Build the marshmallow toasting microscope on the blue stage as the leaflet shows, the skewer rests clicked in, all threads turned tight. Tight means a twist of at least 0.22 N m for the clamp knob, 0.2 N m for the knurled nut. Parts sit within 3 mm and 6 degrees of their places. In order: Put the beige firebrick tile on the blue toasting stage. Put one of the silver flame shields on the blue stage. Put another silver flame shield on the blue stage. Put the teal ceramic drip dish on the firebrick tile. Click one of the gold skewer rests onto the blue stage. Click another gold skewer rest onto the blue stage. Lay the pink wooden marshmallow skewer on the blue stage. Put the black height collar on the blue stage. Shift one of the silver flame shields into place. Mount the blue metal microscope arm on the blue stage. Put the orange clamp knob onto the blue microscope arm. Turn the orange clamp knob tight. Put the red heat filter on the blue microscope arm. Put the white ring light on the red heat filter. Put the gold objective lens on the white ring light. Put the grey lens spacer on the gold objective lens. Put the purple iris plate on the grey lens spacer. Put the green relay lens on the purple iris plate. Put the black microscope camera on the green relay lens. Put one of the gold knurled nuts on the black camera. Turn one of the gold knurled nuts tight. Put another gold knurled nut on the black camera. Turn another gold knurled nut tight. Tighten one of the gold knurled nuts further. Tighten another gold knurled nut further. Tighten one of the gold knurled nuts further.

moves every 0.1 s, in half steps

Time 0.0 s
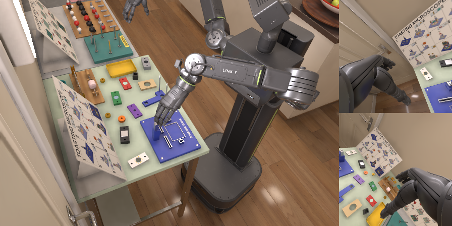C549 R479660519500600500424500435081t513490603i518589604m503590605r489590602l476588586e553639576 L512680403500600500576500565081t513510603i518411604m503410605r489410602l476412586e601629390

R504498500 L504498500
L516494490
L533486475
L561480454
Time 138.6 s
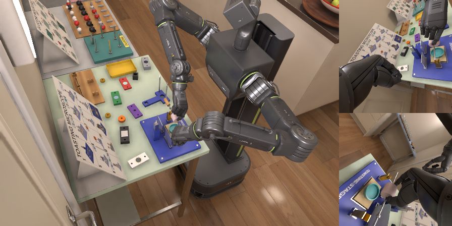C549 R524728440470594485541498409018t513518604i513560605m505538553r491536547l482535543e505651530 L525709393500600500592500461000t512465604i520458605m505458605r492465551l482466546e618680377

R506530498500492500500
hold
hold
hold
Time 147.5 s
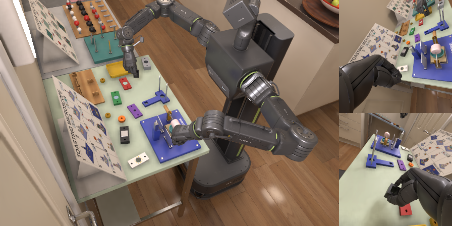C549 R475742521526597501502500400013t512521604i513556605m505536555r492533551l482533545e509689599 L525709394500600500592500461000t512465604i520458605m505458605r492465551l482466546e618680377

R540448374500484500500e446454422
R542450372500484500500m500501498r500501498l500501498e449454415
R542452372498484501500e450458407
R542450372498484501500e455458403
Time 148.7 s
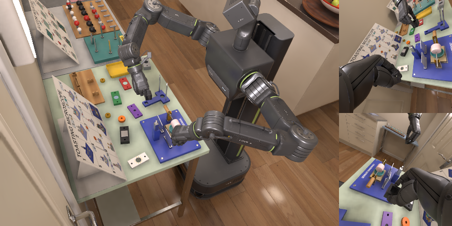C549 R493719460525597508529501404013t513521605i513556605m505537553r491536547l482535543e492672550 L525709393500600500592500461000t512465604i520458605m505458605r492465551l482466546e618680377

R540452372498484501500e510502363
R540454374498484501500e521500359
R541462376497484499500e532502360
R538474386497486499500
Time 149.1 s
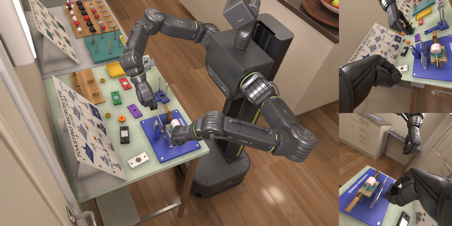C549 R499711440524596511538501407013t513521605i513556605m505537553r491536547l482535543e494671528 L525709393500600500592500461000t512465604i520458605m505458605r492465551l482466546e618680377

R529508418498490501500
R517536453498494501500
R505540484
R501526497
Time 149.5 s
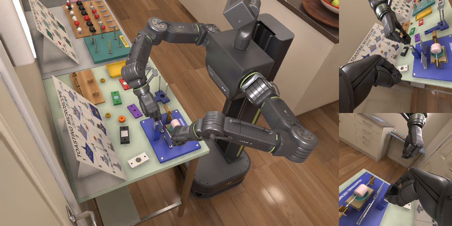C549 R503714429524596512542500409013t513521605i513556605m505537553r491536547l482535543e497675516 L525709393500600500592500461000t512465604i520458605m505458605r492465551l482466546e618680377

hold
hold
hold
hold
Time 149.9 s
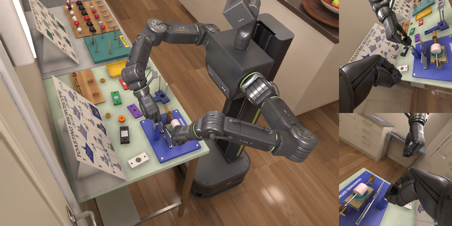C549 R503716429524596511542500409013t513521605i513556605m505537553r491536547l482535543e497676516 L525709393500600500592500461000t512465604i520458605m505458605r492465551l482466546e618680377

hold
hold
R500498506
hold
hold
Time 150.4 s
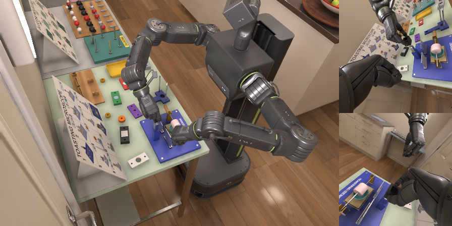C549 R502716429524596511542500409013t513521605i513556605m505537553r491536547l482535543e497676517 L525709393500600500592500461000t512465604i520458605m505458605r492465551l482466546e618680377

hold
R501498504
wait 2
R501510504
R501524502e494526500
R501534502498500501500
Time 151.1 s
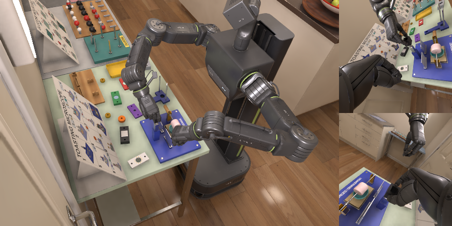C549 R502717429524597511542500409013t513521605i513556605m505537553r491536547l482535543e497677517 L525709393500600500592500461000t512465604i520458605m505458605r492465551l482466546e618680377

R501534502
R501530504
R503524503
hold
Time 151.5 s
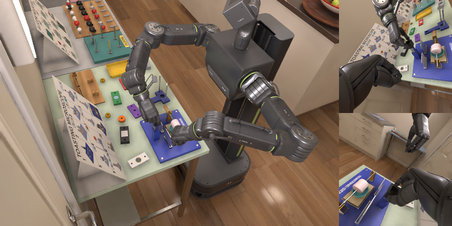C549 R502722429524597510542499409013t513521605i513556605m505537553r491536547l482535543e495680517 L525709393500600500592500461000t512465604i520458605m505458605r492465551l482466546e618679377

R501508504
hold
hold
hold
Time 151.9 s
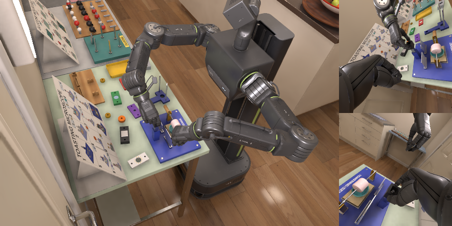C549 R502724429524597510542499409013t513521605i513556605m505537553r491536547l482535543e495681517 L525709393500600500592500461000t512465604i520458605m505458605r492465551l482466546e618679377

R501512504
R501524504
R501534504
R501536502
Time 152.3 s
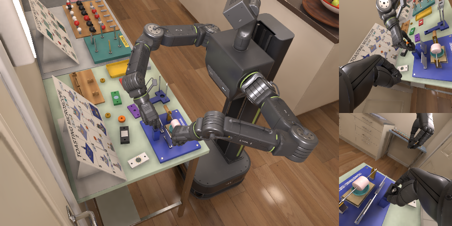C549 R502727429524597510542500409013t513521605i513556605m505537553r491536547l482535543e495683517 L525709393500600500592500461000t512465604i520458605m505458605r492465551l482466546e618679377

R501532502
R501526504
R501516504
hold
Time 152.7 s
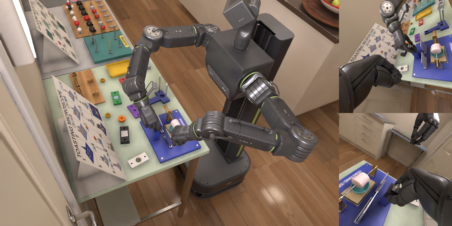C549 R502731429524597510542500409013t513521605i513556605m505537553r491536547l482535543e494685517 L525709393500600500592500461000t512465604i520458605m505458605r492465551l482466546e618679377

hold
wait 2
Rt500515496i502485496
Rt500505499i501495499
Rt500499500i500501500
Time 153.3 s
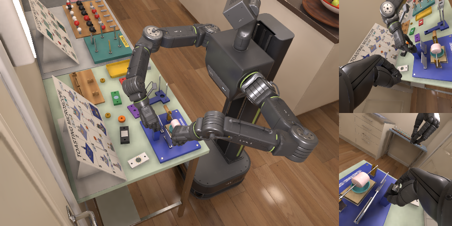C549 R502732429524597510542500409014t513521605i513557606m505537553r491536547l482535543e494686517 L525709393500600500592500461000t512465604i520458605m505458605r492465551l482466546e618679377

Rt500499500i500501500
Rt500498500i500501500
Rt500498500i500502500
Rt500495500i500505500m500500501r500499501l500500501
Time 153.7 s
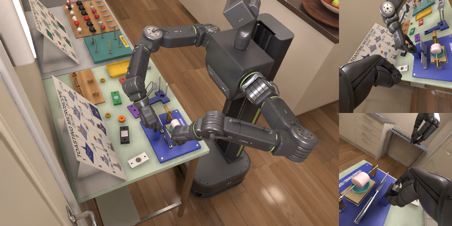C549 R502732429524597510542500409018t513518605i513560606m505537553r491536547l482535543e494686518 L525709393500600500592500461000t512465604i520458605m505458605r492465551l482466546e618679377

Rt500494500i500507500m500499505r500498503l500500502
Rm500499506r500499505l500498504
Rm500499506l500499503
Rm500500504r500500502l501498503
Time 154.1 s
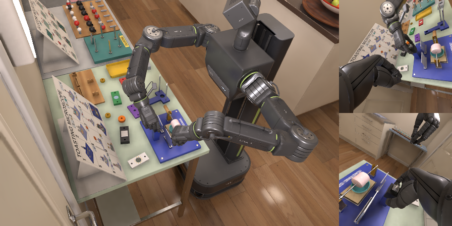C549 R502732429524597510542500409026t513513605i513566606m505536560r491534552l481534547e494686518 L525709393500600500592500461000t512465604i520458605m505458605r492465551l482466546e618679377

Rm500500503r500500502l501499502
R501496502l501499502
R501484502r500500502
R503468501r500500502l500500501
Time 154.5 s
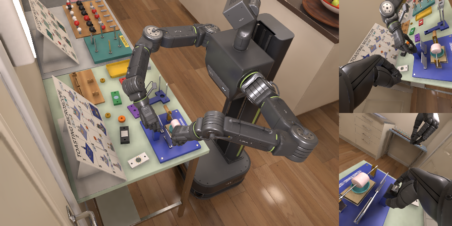C549 R502731429524597510542499409026t513513605i513566606m505536562r491534554l482532549e494685517 L525709393500600500592500461000t512465604i520458605m505458605r492465551l482466546e618679377

R503458503l500500501e505478496
R503456503e506474494
R501468504r500500501
hold
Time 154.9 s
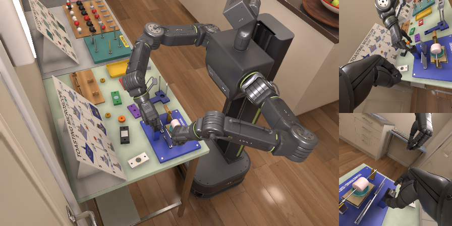C549 R502725429523597510542500409026t513513605i513566606m505536562r492534555l482532550e495682517 L525709393500600500592500461000t512465604i520458605m505458605r492465551l482466546e618680377

hold
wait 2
Ri500501500m500500501
Rt500495501i501507501m499501510
Rt500487501i504515501m499510528
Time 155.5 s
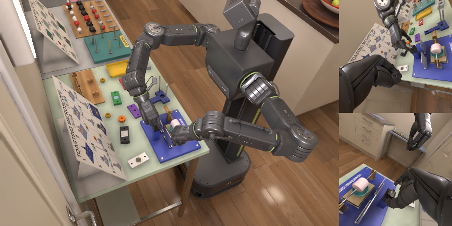C549 R502724429524597510542500409028t513511605i513568606m505536565r492534555l482532550e495681517 L525709393500600500592500461000t512465604i520458605m505458605r492465551l482466546e618680377

Rt500481499i506518499m499535539
Rt500483497i505515497m500546531
Rt500489498i504508498m501542514
Rm501524502
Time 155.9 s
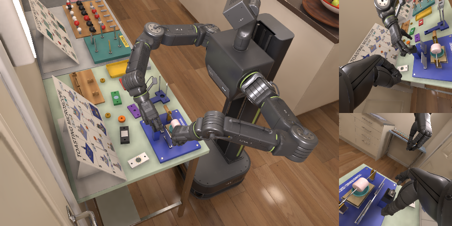C549 R502724429524597510542500409080t513491604i519587605m504580606r492534555l482532550e495681517 L525709393500600500592500461000t512465604i520458605m505458605r492465551l482466546e618680377

hold
hold
R492494509499508503500t500510501i500494501m500494500
R483492514498518507500t500515501i500489501m500488500
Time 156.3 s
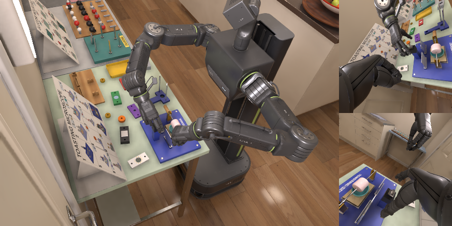C549 R502724429523597510541500409081t513492604i520587605m505588605r492534555l482532550e495681518 L525709393500600500592500461000t512465604i520458605m505458605r492465551l482466546e618680377

R473492521497530509500t500514501i500487501m500488500
R468496525497538511500t500512500i500489500m500489500
R462498526498544513500t500512500i500490500m500488500
R460502527498546515500t500513500i500490500m500488500
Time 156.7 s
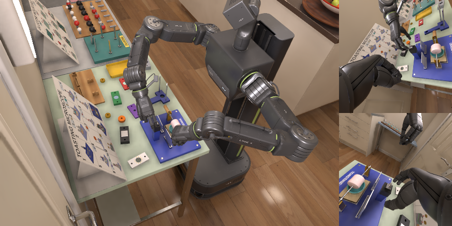C549 R497724432519598505524500403050t513510605i520571606m505572606r492534555l482532550e493677525 L525709393500600500592500461000t512465604i520458605m505458605r492465551l482466546e618680377

R462502526500546515500t500512500i500489500m500488500e507448537
R464502526500546515500t500510500i500488500m500488500
R466500525503546516500t500501500i500495500m500496500
R472502523503546516500t501511497i499493498m500493498r500500499l500500499
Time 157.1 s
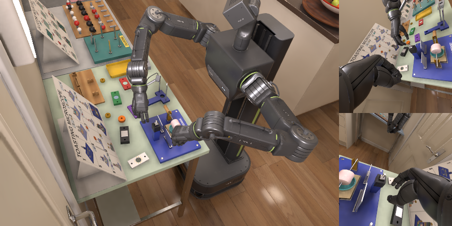C549 R491724436512599502498502400025t513521605i520559606m505559606r492534555l482532550e495668531 L525709393500600500592500461000t512465604i520458605m505458605r492465551l482466546e618680377

R480502523505546515500t500501500i500496500m500497500r500499500l500501500
R488502521505544515500t500507498i500495499m500496499r500499500
R496502520507544515500t502520492i499488496m500490496r500500498l501500499
R502502518507546515500t500501500i500499500m500499500r500501500l501500500e549434476
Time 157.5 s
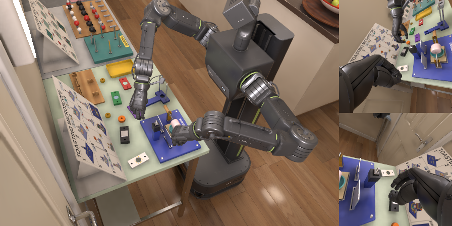C549 R488725439504600502474503404008t513531602i520551604m505552604r492533555l482533550e501657531 L525709393500600500592500461000t512465604i520458605m505458605r492465551l482466546e618680377

R510502518508546512500t501510497i499494499m500494498r500501499l500500499e549442470
R515502516508546512500t499489504i501506502m500504502r500500501l500500501e547452469
R524502516510546512500t499491503m500503502e546460465
R529502514510546512500e541468464
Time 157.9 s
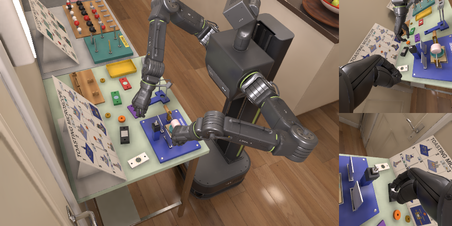C549 R489726441499600507450505413010t513529603i520552605m505552604r492534555l482533550e509648526 L525709393500600500592500461000t512465604i520458605m505458605r492465551l482466546e618680377

R537502511510546512500e538478461
R541502510510546512500e531486459
R545504511512546511500e527494458
R545502511511548509500e522502456
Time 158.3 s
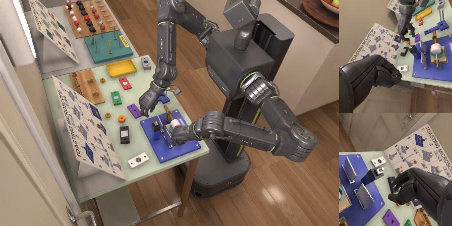C549 R495726443495599513430506429016t512525605i520554605m505554605r492534555l482533550e514645521 L525709393500600500592500461000t512465604i520458605m505458605r492465551l482466546e618679377

R547502510513546508500e517508455
R547504509513546507500e513514454
R540512508512538505500e503524457
R533520506509530503500e494532462
